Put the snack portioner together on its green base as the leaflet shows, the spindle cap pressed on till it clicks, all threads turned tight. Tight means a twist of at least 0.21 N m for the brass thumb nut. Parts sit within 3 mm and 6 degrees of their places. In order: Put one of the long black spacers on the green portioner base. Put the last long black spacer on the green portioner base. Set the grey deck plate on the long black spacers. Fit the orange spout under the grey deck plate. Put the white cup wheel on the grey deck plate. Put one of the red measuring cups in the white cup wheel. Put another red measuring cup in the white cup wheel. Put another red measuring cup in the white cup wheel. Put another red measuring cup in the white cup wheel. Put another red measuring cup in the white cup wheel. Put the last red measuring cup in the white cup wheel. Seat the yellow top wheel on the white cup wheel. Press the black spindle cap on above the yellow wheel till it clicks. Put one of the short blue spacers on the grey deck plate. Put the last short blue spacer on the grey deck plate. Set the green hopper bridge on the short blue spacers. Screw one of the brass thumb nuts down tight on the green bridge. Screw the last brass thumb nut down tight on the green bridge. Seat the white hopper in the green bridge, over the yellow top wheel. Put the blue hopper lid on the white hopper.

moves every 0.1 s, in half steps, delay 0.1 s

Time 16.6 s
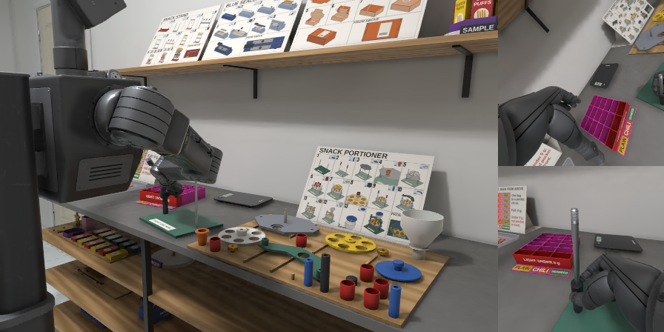C510 R421586583451577541565500576008t513525605i513552606m505538553r492536547l482535543e468540483 L387523622500600500412500452081t513510603i518411604m503410605r489410602l476412586e332491547

Rt500498500i500501499
Rt500498500i500502499
R502496496t500497500i499503500
R510484490t500492500i500509500m500499504r500500501l500500501
R517466481t500489500i500512500m500499503r500499505l500498504
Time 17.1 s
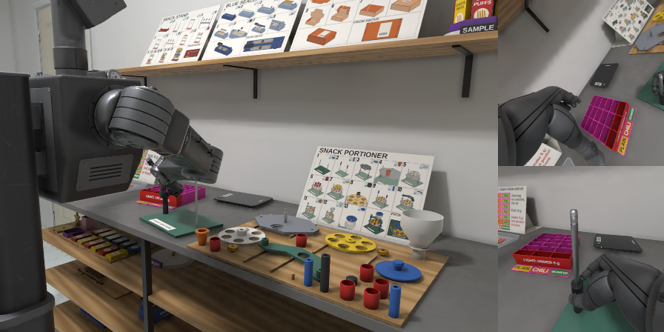C510 R421586582451577541565500576013t513521605i512556606m505538553r492536547l482535543e469540483 L387523622500600500412500452081t513510603i518411604m503410605r489410602l476412586e332491547

R523442477t500492500m500499506l500499503
R521420477m500500505r500499503l501498503e550462496
R521396475m500500505r500500502l501499503e552448500
R525382467m500500503e558440496
R536384451500498500500m500500502r500500502e571446483 L500498496
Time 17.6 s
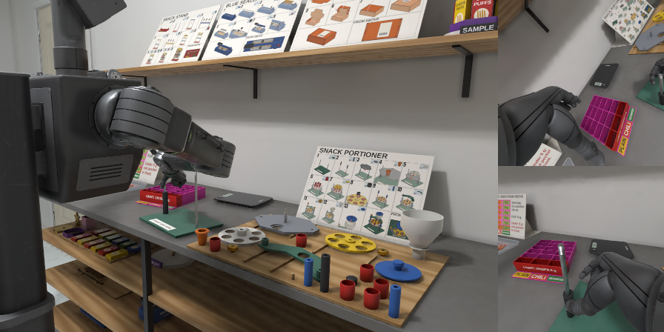C510 R426568578451577542565500576027t512512605i513567606m505537561r492534553l482533549e480532482 L387523622500600500412500452081t513510603i518411604m503410605r489410602l476412586e332491547

R549394432l500500501e585452467
R563416413r500500502l500500501e594464450
R572434403e598470436
R578456395
R582470391498498500500
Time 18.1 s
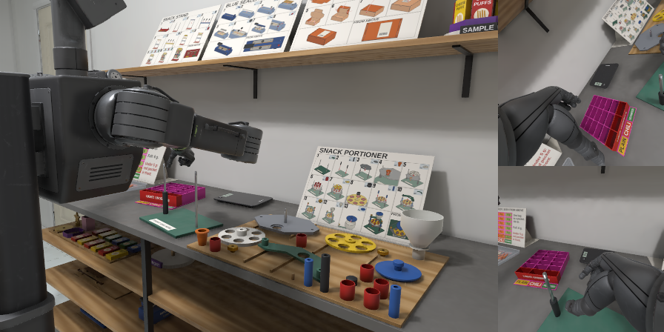C510 R438552563451576542564499576028t513512605i513567606m505537562r492534555l482533550e500525471 L387523622500600500412500452081t513510603i518411604m503410605r489410602l476412586e332491547

R582486389
R584496387e582496391 L504498494
R584504387e573498383 L519496481
R584510387e567496373 L541494464
R582514387e557496368 L568494441
